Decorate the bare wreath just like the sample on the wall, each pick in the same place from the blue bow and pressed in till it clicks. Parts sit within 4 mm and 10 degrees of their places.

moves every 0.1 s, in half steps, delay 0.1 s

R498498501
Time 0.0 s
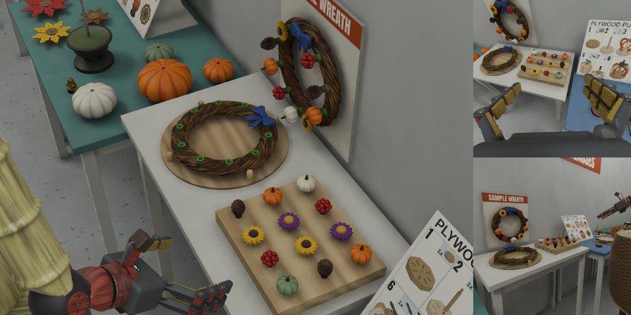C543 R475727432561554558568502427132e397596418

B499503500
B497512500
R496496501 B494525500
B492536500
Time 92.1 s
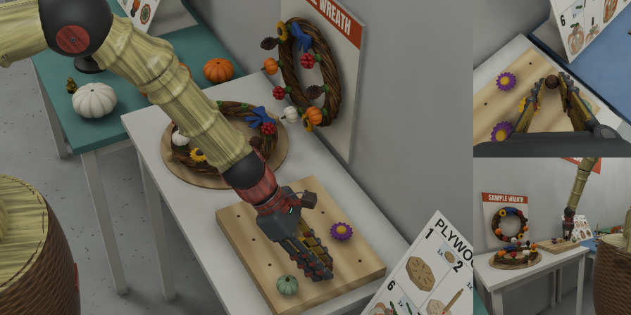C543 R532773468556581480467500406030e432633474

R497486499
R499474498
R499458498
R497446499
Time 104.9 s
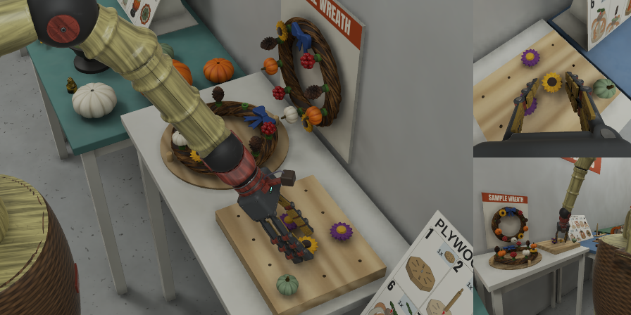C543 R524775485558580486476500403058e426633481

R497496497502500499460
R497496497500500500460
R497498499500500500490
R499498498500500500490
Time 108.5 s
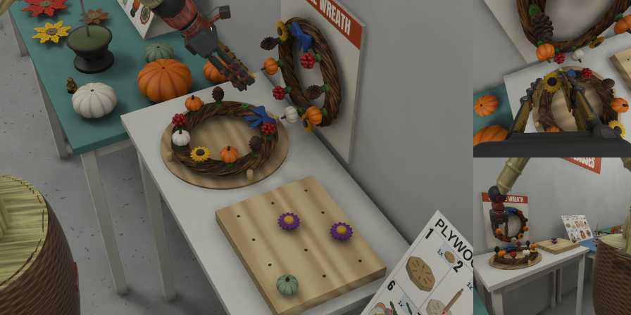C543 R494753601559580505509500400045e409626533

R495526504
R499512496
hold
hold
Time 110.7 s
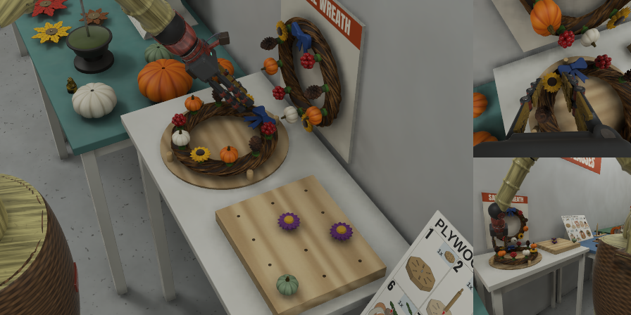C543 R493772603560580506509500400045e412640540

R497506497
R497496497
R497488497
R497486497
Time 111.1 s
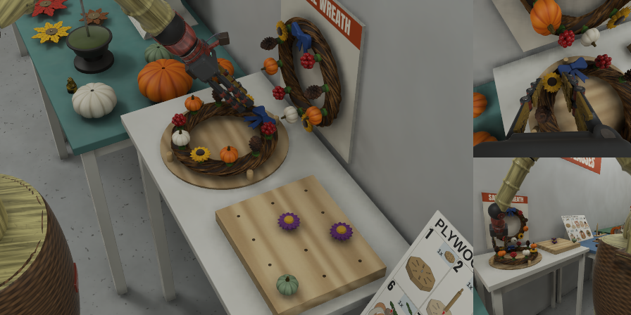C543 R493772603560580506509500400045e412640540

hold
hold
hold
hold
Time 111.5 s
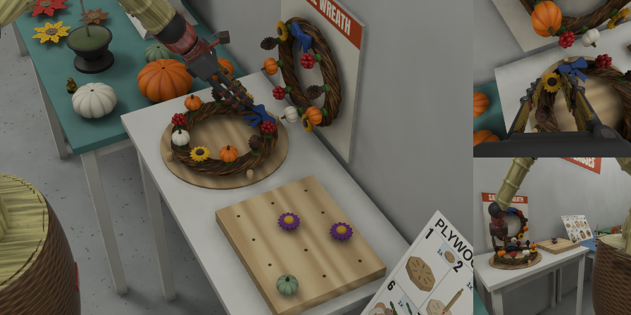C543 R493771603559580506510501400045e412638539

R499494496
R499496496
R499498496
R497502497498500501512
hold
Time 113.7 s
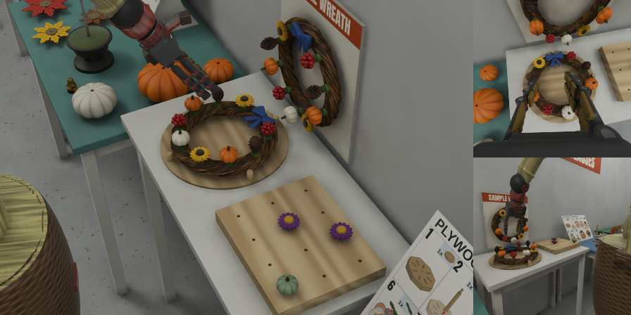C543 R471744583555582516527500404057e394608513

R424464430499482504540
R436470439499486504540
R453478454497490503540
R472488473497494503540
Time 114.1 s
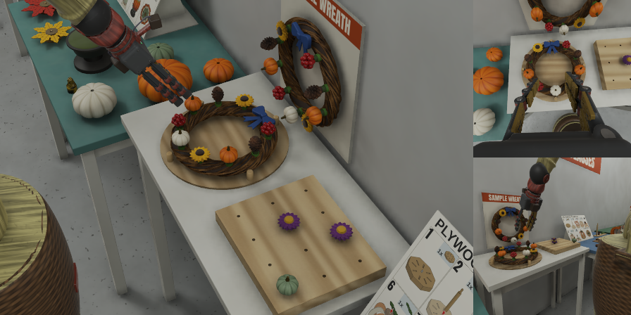C543 R454736567551583523540501408063e383598496

R488496489499498503540
R497498497500500500540
R497498497500500500540
R496496495500500500535
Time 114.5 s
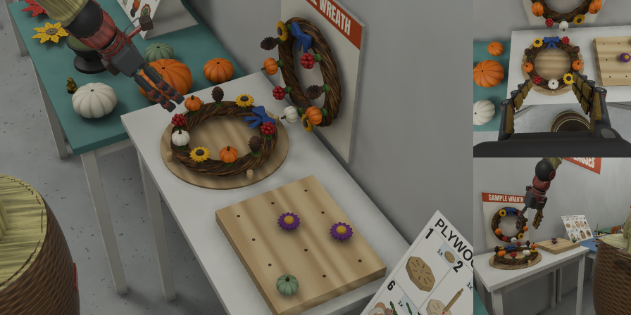C543 R451735564550584523542500409097e381596493

hold
hold
hold
hold
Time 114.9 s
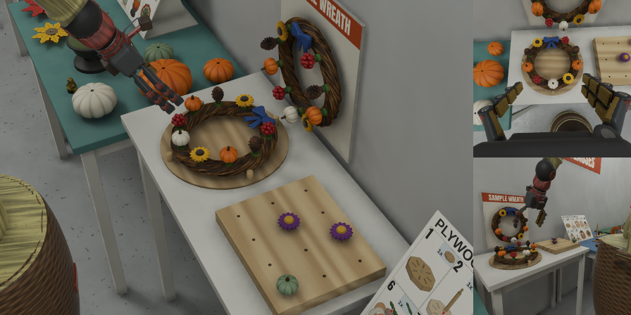C543 R451735564550584523542500409131e380596492

hold
hold
hold
hold
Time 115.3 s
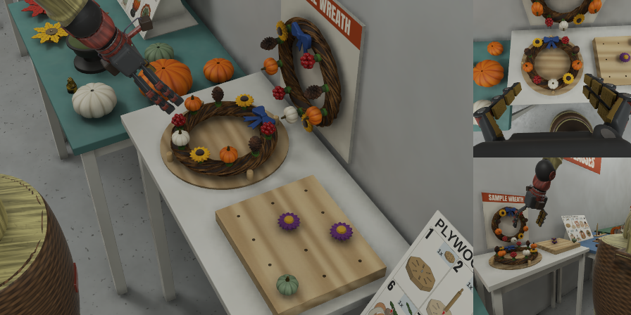C543 R451735564550584523542500409131e380596493

hold
hold
hold
hold
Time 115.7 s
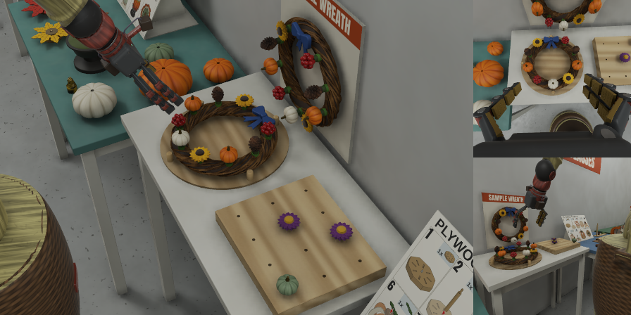C543 R451735564550584523542500409131e380596493

done
